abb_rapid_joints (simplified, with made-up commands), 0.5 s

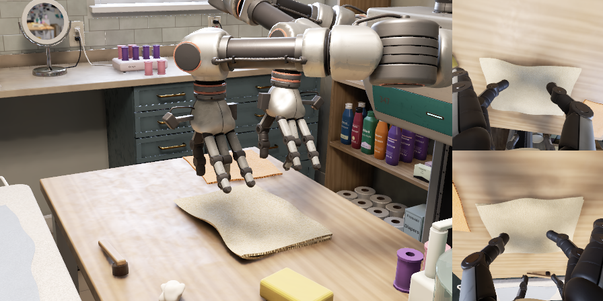R joints 111 18 -105 122 95 -73 9, 482 -8 122, 12 3 -99, -5 100 2, 64, tips 0 -42 145, 23 102 129, 0 40 147, -23 102 129. L joints 100 7 -104 54 -76 87 -41, 645 24 121, 0 4 -100, 6 -100 -4, 65, tips 0 42 145, 23 -99 132, 0 -40 147, -23 -103 129. Torso joints 654. Base. Camera 1076 928 506, -43 -84 -32, -89 45 1
T_ROB_R: MoveAbsJ [110.8,18.0,-104.7,121.9,95.5,-72.8,8.7], v10, fine, tool0;
T_ROB_R: g_MoveTo 64.4;
T_ROB_R: Set_thumb [0.0,-41.8,144.9];
T_ROB_R: Set_index [23.0,102.3,129.2];
T_ROB_R: Set_middle [0.0,40.3,146.5];
T_ROB_R: Set_ring [-23.0,102.3,129.2];
T_ROB_L: MoveAbsJ [100.3,6.8,-104.0,54.3,-75.8,87.3,-40.9], v10, fine, tool0;
T_ROB_L: g_MoveTo 65.1;
T_ROB_L: Set_thumb [0.0,42.5,145.5];
T_ROB_L: Set_index [23.0,-99.1,132.3];
T_ROB_L: Set_middle [0.0,-40.3,146.7];
T_ROB_L: Set_ring [-23.0,-103.1,128.8];
Set_torso [654.4];
Set_base [0.0,0.0,0.0];

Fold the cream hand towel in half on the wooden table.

T_ROB_R: MoveAbsJ [110.5,16.5,-104.2,120.9,95.6,-72.9,9.1], v30, fine, tool0;
T_ROB_R: g_MoveTo 64.3;
T_ROB_R: Set_thumb [0.0,-42.6,145.1];
T_ROB_R: Set_index [23.0,102.6,128.9];
T_ROB_R: Set_middle [0.0,40.0,146.5];
T_ROB_R: Set_ring [-23.0,102.6,128.9];
T_ROB_L: MoveAbsJ [100.0,5.1,-103.8,52.6,-75.7,87.3,-40.9], v30, fine, tool0;
T_ROB_L: g_MoveTo 64.9;
T_ROB_L: Set_thumb [0.0,42.7,145.4];
T_ROB_L: Set_index [23.0,-103.1,128.4];
T_ROB_L: Set_middle [0.0,-40.6,146.3];
T_ROB_L: Set_ring [-23.0,-103.0,128.9];
Set_base [0.0,-0.3,0.0];
